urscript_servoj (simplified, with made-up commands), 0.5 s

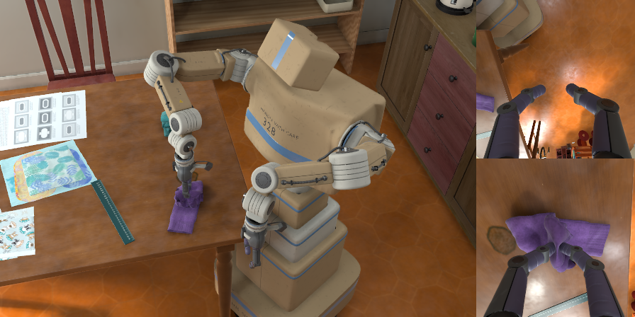R joints 112 18 -112 105 -70 15 134, 375 -165 851, -2 0 -100, 74 67 -1, 2, tips 0 -6 147, 0 12 148. L joints 130 19 -127 94 -61 29 45, 449 205 936, 7 -3 -100, 49 87 1, 30, tips 0 24 146, 0 -23 147. Torso joints 419. Base. Camera 1100 829 2265, -48 -50 -72, -73 69 1
right: servoj([1.9601, 0.3189, -1.9614, 1.8374, -1.2152, 0.2600, 2.3375])
right: rq_move(251)
right: set_thumb([0.000, -0.006, 0.147])
right: set_index([0.000, 0.012, 0.148])
left: servoj([2.2666, 0.3231, -2.2132, 1.6476, -1.0590, 0.5111, 0.7776])
left: rq_move(194)
left: set_thumb([0.000, 0.024, 0.146])
left: set_index([0.000, -0.023, 0.147])
set_torso([0.419])
set_base([0.000, 0.000, 0.0000])

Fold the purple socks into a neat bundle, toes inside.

right: servoj([1.9290, 0.4346, -2.0138, 2.0040, -1.1771, 0.1360, 2.3713])
right: rq_move(255)
right: set_thumb([0.000, 0.026, 0.124])
right: set_index([0.000, -0.036, 0.112])
left: servoj([2.2657, 0.3221, -2.2139, 1.6460, -1.0588, 0.5110, 0.7770])
left: rq_move(193)
left: set_index([0.000, -0.024, 0.147])
set_base([0.000, 0.000, 0.0006])
